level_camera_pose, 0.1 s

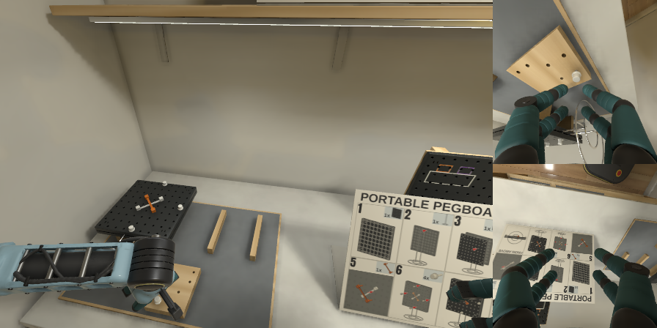R 318 330 142, 2 94 34, -100 0 4, 55, tips 19 -36 131, 19 35 131, -19 36 131, -19 -36 131. L -220 544 291, -31 90 31, -69 1 -72, 20, tips 19 18 131, 19 -18 131, -19 -18 131, -19 18 131. Base. Head 21 34. Camera 1485, 0 57 82, 100 0 0
R579583286502594534400500504055t500500500i500500500m500500500r500500500 L445636323469590531431501428020t500500500i500500500m500500500r500500500 B500500500 E500500

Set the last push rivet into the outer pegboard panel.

R579583286501594534400500504056 L445638322468590531431500428020
